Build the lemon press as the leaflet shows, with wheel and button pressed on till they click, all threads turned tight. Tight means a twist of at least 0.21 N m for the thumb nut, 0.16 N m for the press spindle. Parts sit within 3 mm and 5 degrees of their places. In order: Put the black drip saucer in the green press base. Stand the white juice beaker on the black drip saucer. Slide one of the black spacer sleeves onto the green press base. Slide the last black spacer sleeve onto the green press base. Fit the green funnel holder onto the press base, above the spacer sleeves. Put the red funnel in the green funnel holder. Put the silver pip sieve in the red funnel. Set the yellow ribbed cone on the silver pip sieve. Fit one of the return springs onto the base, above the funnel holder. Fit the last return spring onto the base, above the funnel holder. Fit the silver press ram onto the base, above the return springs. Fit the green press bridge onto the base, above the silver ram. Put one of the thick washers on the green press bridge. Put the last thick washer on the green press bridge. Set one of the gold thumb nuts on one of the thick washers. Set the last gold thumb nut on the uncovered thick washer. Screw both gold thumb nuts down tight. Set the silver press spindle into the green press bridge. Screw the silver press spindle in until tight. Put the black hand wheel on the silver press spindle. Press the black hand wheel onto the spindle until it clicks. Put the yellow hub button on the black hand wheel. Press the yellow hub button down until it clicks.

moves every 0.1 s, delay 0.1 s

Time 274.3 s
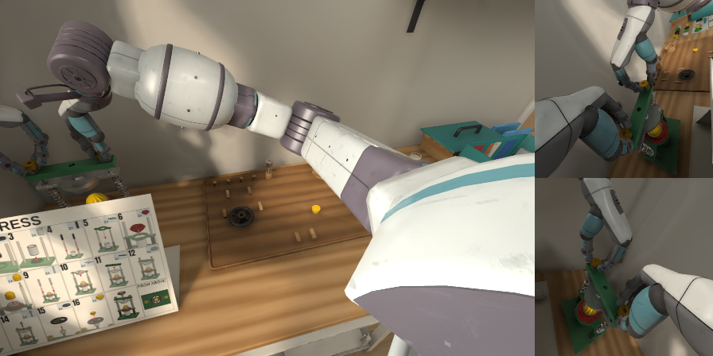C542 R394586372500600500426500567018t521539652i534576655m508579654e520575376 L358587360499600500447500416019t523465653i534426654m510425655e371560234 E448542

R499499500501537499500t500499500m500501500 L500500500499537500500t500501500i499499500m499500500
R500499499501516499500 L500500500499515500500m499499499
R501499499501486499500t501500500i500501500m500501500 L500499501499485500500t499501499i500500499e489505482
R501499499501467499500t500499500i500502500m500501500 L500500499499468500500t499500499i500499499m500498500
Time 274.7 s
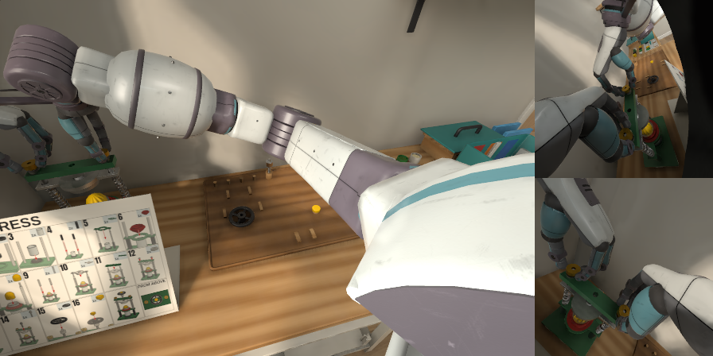C542 R393586371500600500452500588022t520537653i534578655m508581654e509576373 L358587360500600500422500437024t524468653i533424655m508424654e379553249 E448542

R501499500500461500500t500495500i500506500m500505500 L501499498500462500500t499504500i500494500m500494501
R502501501499459500500t500494500i499508500m501507500e530498507 L500500499501459500500t499505500i500490500m501491500
R502500502499458501500i499505500m501506500e528490508 L500500501501458500500t499503501i500493501
R501499502499458501500t501498500m501501500 L501500501501459500500t499500500i500497500e490512476
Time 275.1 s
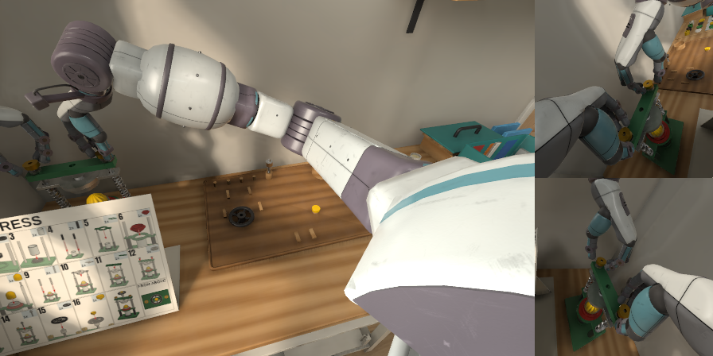C542 R394586372501600501412501547034t520532653i534585655m509587654e520575376 L358587360500600499469499405035t522472653i534416654m509416654e370560233 E448542

R501499502499459501500m500498500 L501500500501459500500t499498500e500525490
R501501502498459501500 L500501500501458500500t500498500e510537503
R500501502498458500500 L498500501500457501500t500498500e515535513
R499501502499456500500t500501500i500497499m500499500 L499500501500456501500i500501500m500501500
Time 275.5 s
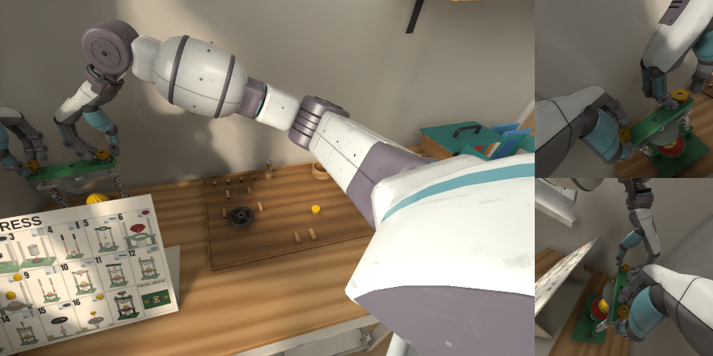C542 R394586372500600501401501487035t521531653i534585655m509586654e525573378 L358587360501600500530499405035t522470653i534415654m509414654e369569228 E448542

R499500502499453500500t500504500i500494499m500495500 L500501500500454501500t500495500i500504500m500505500
R499498501499453500500i500495500 L499499500500453501500i500504500
R499499500499467500500i500497500m500495500 L500499500499467501500t500496500i500504500m500505500
R499500500500486500500t500503500i500496500m500501500 L500499501499486502500t500501500i500504500m500505500
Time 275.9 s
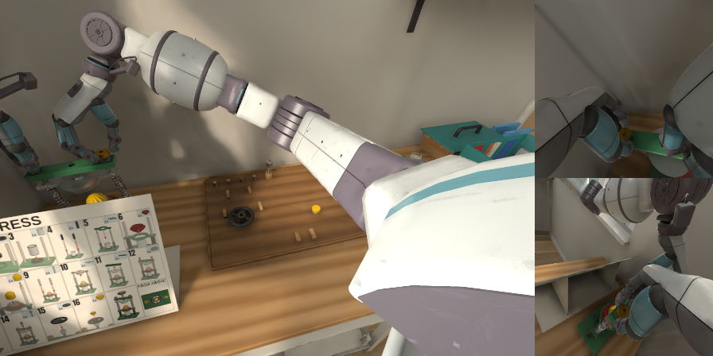C542 R394585372500600500430500429027t521534653i534580654m509582654e513572375 L358587360501600501582499443027t522467653i534418654m509419654e375574235 E448542

Ri500496500m500502500 Li500504500m500505500
Rt500503500i500501500 Li500505500m500505500
R500500500500501499500t500503500 L501500500500501500500i500505500m499500500
R500501500500516499500t500501500i500498500m500499500 L501500500500516500500i500505500
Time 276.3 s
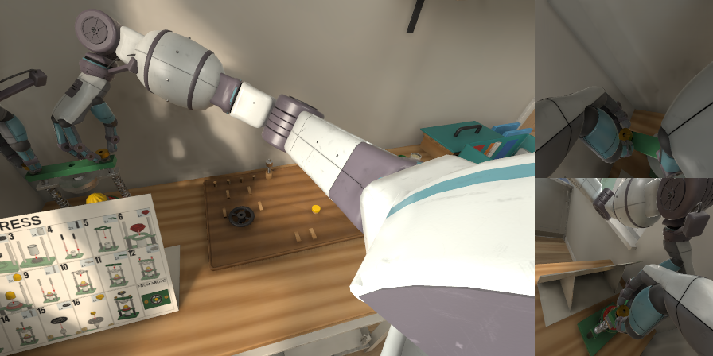C542 R394585372500600501434500425025t521536653i534579655m509583655e509571375 L358587360500600500585500448024t521468653i534424655m509423655e376573238 E448542

R501501499500535500500t501507498i499494499m500496499 L501500500499535500500t500497499i500501499m500502499
R502500498500545501500t501510497i499492498m500494498e539502507 L501499499500544500500t501488498i499504499m500507498
R501499498500546501500t501512497i499492498m500494498e532503505 L501499498500546499500t501480495i498508497m500510496
R500499499500545501500t502512497i499491498m500493498 L500499499501546499500t501477493i498511496m499512495
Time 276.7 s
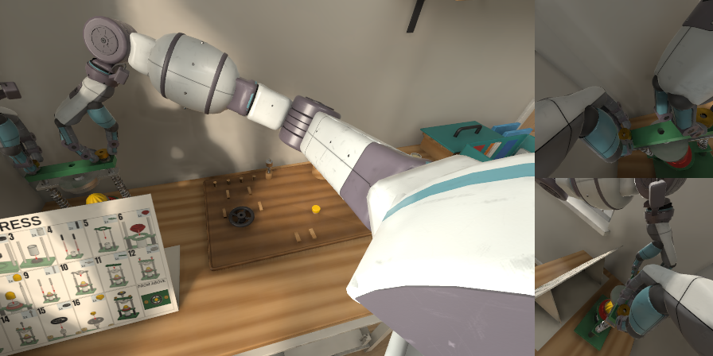C542 R394586372501600501406501467020t521539652i534578655m509581654e519573377 L358587360499600499549499413020t522465653i534425655m509423655e373574232 E448542

R500499499500544501500t503514496i498491497m500492497 L500500499501544499500t501479494e492486492
R500499499501543501500t503517495i498490497m499492497e503502499 L500499499500543499500t501478494i498512496m499513495e491470497
R500499499501543501500t504519494i498489496m499491496 L499499499500543499500m500513495e498473509
R499499499501543501500t503520494i498487496m500490496 L498499499500543498500t500478493
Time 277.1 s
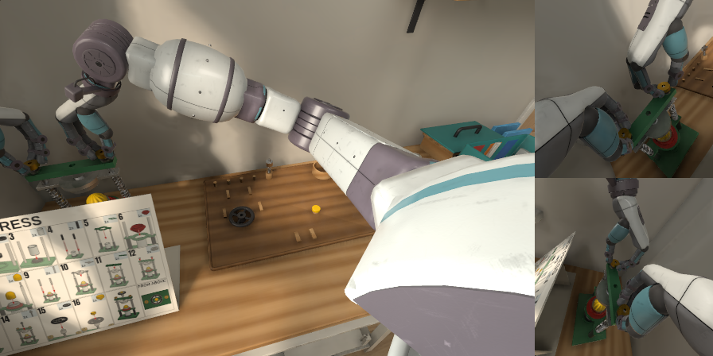C542 R394586372501600500405501531019t521540652i534577655m508580654e525573377 L358587360499600499485499401019t523464653i533426654m508424654e370568229 E448542

R499499499501543500500t503515495i498490497m500492497 L499499500500543498500t500484495i499509497m500510496
R499499500501542500500t501505499i499497499m500498499 L499499500500542499500t500494499i500503499m499503499
R499499500501540499500t500499500i499500500m500501500e466498493 L499499500500540500500t500499500i500499500m499500500
R499499499501530499500i500501500m500501500 L500499500499529500500t499500500m499499500
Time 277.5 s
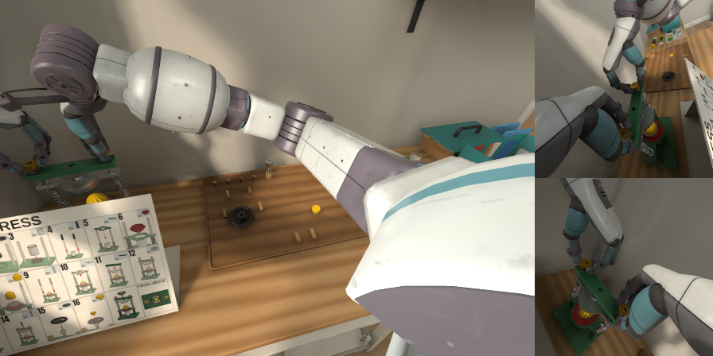C542 R394586372499600500441500581020t521539652i534578655m509581654e516575375 L358587360500600500430500429020t524465653i534425655m508424655e375560242 E448542

R500499500501501499500t500499500i500501500m500501500 L500499501499500500500t499501500i499500500
R501500500501474499500m500501500 L500500501499474500500i499500500m500499500e482518470
R502499500500461500500t500498500i500503500m500503500 L500500499500462500500t499502500i500497500m500497500
R501499500500458500500t500495500i500507500m500505500e533496507 L501500499500459500500t499506499i500491499m500492499
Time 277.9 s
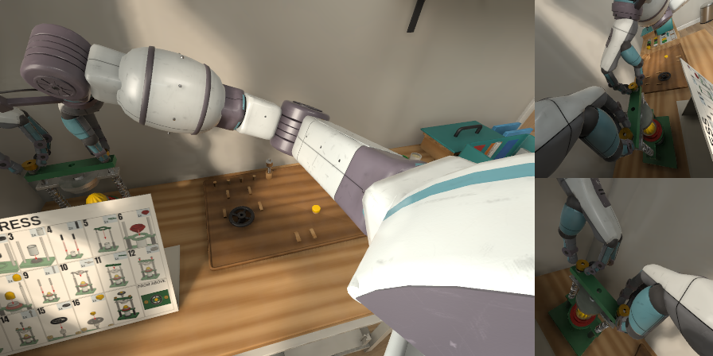C542 R394586371501600501435500576024t521537653i534579655m509583654e514574375 L358587360500600499437499423024t523467654i533423655m508422655e376558244 E448542

R501499501499456501500t500494500e530489507 L501501500501457500500t499505499i500490499m501493499e485520465
R501500502499456501500 L501500501501456500500t499501500i500494500m501495500e496531478
R501500502499456501500i499501500m500499501 L500502500501456500500e507541493
R501500502499456501500t501499501 L500501501501456500500i500501500e509532500
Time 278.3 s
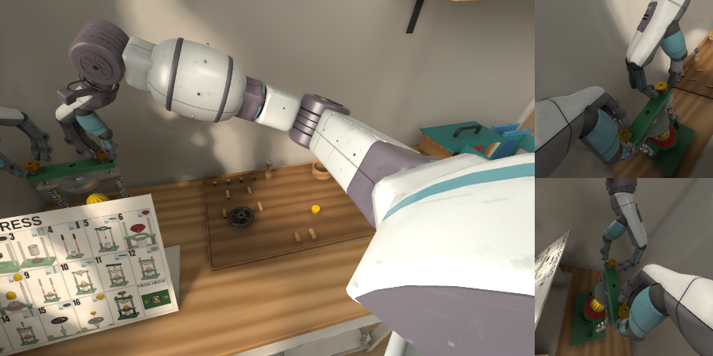C542 R394586372501600502402501521035t521531653i534586655m509587654e525571378 L358587360500600499496499400036t522471653i533413654m509415654e370569231 E448542

R500499502498456501500m500499500 L499500501501456501500i500501500
R499500501498456500500i500498500m500498500 L499500500500456501500t500497500m500501500
R499499501499455500500t500504500i500494500m500495500 L500500500500455501500t500494500i500503500m500505500
R499500502500453500500t500506500m500495500 L500500500499454501500i500504500
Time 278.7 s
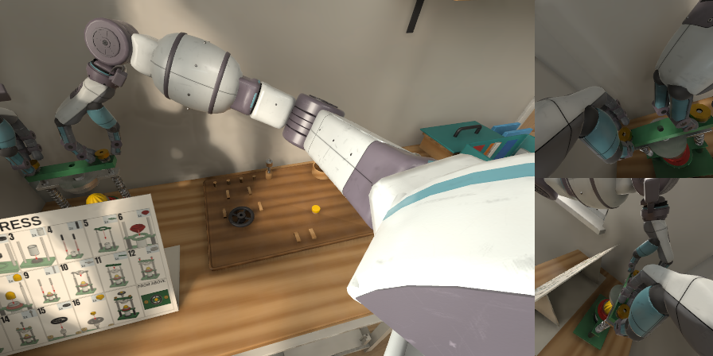C542 R394586372500600501410501457034t522531654i533585655m509585655e522572377 L358587360501600500558499419033t522469653i533415654m509415654e373577232 E448542

R499500501499465500500i500494500m500494500 L500500501499465501500t499495500i500504500m500505500
R499500500499484500500t500505500i500494500m500500499 L500500501499483501500t499496500i500504500m500505500
R500499500t500505500i500494500 Lt500501500i500504500m500505500
Rt500504499i500497499m500496499 Li500504500m500505500
